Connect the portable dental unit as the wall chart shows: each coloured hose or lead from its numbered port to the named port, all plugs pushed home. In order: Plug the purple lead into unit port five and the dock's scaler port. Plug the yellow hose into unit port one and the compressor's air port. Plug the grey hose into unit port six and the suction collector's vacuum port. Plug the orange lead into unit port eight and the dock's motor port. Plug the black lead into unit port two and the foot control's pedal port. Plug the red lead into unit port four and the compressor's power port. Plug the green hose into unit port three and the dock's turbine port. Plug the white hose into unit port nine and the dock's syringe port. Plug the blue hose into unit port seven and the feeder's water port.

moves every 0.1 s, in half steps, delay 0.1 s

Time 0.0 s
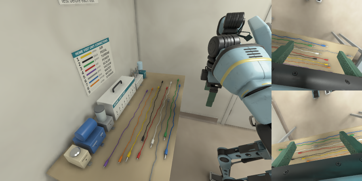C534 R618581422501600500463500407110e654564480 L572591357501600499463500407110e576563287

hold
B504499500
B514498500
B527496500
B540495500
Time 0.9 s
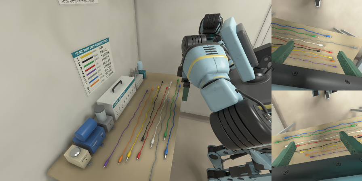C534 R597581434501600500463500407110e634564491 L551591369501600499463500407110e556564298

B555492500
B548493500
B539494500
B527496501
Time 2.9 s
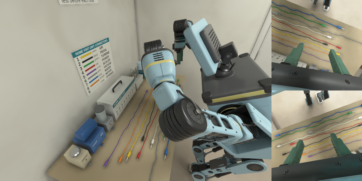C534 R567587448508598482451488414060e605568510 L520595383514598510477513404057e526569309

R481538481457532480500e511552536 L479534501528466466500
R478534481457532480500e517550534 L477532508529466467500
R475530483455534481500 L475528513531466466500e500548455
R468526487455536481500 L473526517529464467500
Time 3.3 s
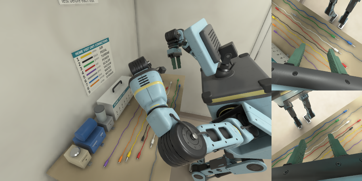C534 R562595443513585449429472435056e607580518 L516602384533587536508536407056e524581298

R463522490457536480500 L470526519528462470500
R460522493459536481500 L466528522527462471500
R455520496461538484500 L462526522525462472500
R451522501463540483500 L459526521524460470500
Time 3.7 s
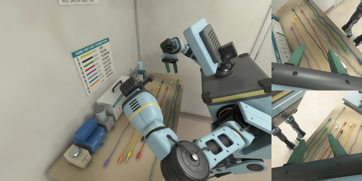C534 R555600442508565424412468464056e611592524 L510608387537571560539547421056e524591290

R448524507465540482500e524536515 L456530521522458472500
R443528511466542481500 L453532519520458473500e512528474
R439532513468546480500 L450532515519458474500
R441536516471544481500 L451534512519456474500
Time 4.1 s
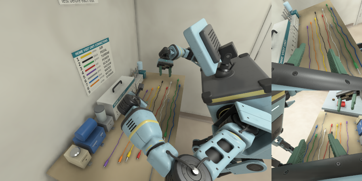C534 R541606443485540410402479506056e616600528 L499615393526549583574545450056e526599285

R443538518473542480500 L452538510516456473500
R441540519472542478500 L450538508516458473500
R439542523473544477500 L451540505516458473500
R440546524473544477500 L449542502516456473500
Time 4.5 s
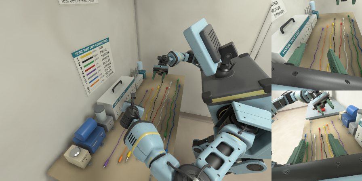C534 R528615447461525411408501540056e619608529 L488623395506535594593532483056e527605281

R444546524473544477500 L451542498518456472500
R449548523473544477500 L452544495517456470500
R450546522472542478500 L452542492517456470500
R451544524472540478500 L455538489518456472500
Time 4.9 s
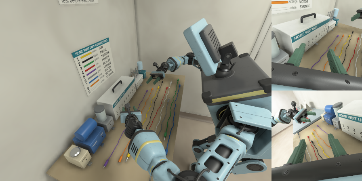C534 R515625453437517424429527565056e619612530 L477633395480525595598509518056e529610278

R454544525472542478500 L457538485516456473500
R455542526470544476500 L458536482516456473500
R456542528470544476500 L455534479517456475500
R459542529473544477500 L456534476514456474500
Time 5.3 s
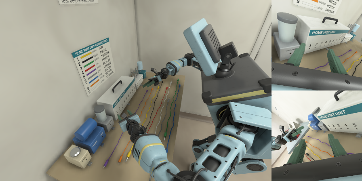C534 R505635458419516444459554574056e616613529 L467641391454520586586485549056e529612279

R463540531476544477500e469488489 L457532473514456474500e490500511
R464540537478546476500e466488488 L458528468513454475500e491502513
R468542542481550474500e461484484 L457532463510452475500
R474542548484552472500e459476481 L457530459508450476500
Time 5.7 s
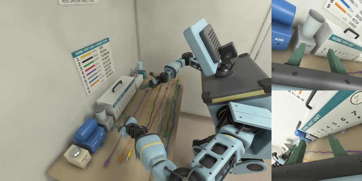C534 R496644466407524471497571570056e609611526 L457648385431523568559464572056e527612281

R480544551489552472500e458474479 L456532454505448475500
R486542552493550471500e456472476 L459530450503448475500
R493540552497548469500 L464528452500452474500
R500532555499548469500 L468524449497452476500
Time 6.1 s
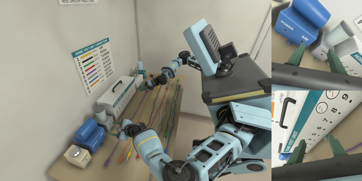C534 R493653476409541500533573560056e600606522 L449654376417534543525454585056e524610286

R507530552503546467500 L474522448494450475500
R516526551506546465500 L479520449491452475500e480478539
R522520553507548462500 L484514453490454473500e481474541
R527516549506546461500 L490510454489454472500
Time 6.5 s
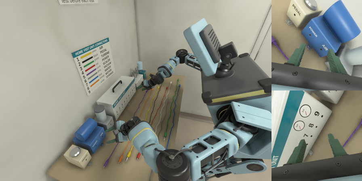C534 R495660488427561532568560542056e592600516 L443660364415552510484456588056e520607293

R530510543506544461500 L494510454488452470500
R531506537504546462500 L499504458489454472500
R530502533504546462500 L503500465489454472500
R532500527502546463500 L506500468489454472500
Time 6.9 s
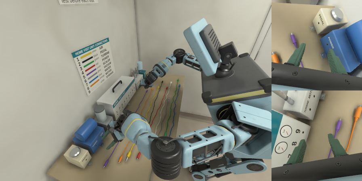C534 R502662498468577556594531511056e583596508 L442661353434570473441474577056e516603302

R530498524502548466500 L508500471490454473500
R527498520503550467500e455512448 L510500472489452476500e486498564
R524500515503548472500e457518447 L510500475488454481500
R518502510503536482500e472518463 L508500483490464488500
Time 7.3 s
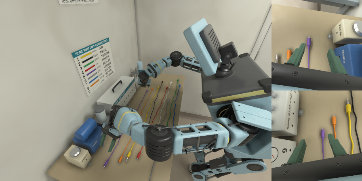C534 R508662503511579561597506476056e574598498 L443662347463577449415493552056e512603315

R512502507503522491500 L507502488493476493500
R505500504502510496500 L505500492498488497500
L501500497499496498500
R500500500
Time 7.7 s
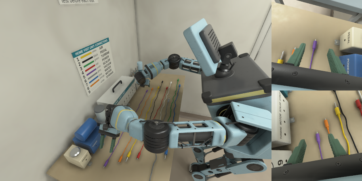C534 R511662504525577559592500462056e569601492 L445662344476577441407500538056e511604323

hold
L500500500 E502501
E515504
E534510
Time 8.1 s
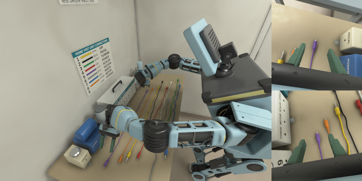C534 R511662504525577559593500462056e569601492 L445662345476577440407500538056e511605324

E547513
E540511
hold
hold
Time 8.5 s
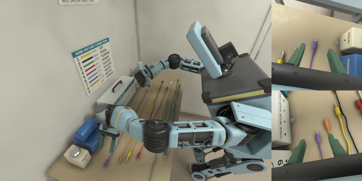C534 R511662504524577559593500462056e569601492 L445662345476577440407500538056e511605324

hold
hold
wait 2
R503520507500500500466 L496520491500500500466
R504540516 L492538480
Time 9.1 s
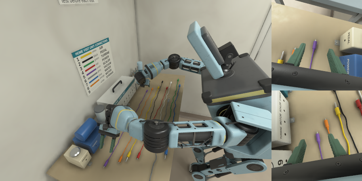C534 R511662504524577559593500462056e569601493 L445662345476577440407500538056e511605324

R505548519 L492548475
R505544517 L493546477
R504542516 L493544481
R505542513 L494542485
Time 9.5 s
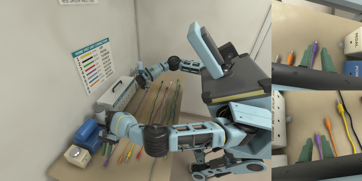C534 R512671508525577559593500462022e570606494 L443671340476577440407500538022e510609322

R503538507 L497538493
R501532504 L499530496
R500520500 L500520500
R500514500 L500512500
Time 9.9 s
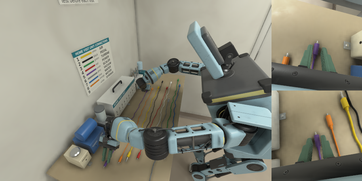C534 R512680510525577559593500462022e570611495 L442680337476577440407500538022e510614322

L500506500
hold
hold
R499504498 L500504500
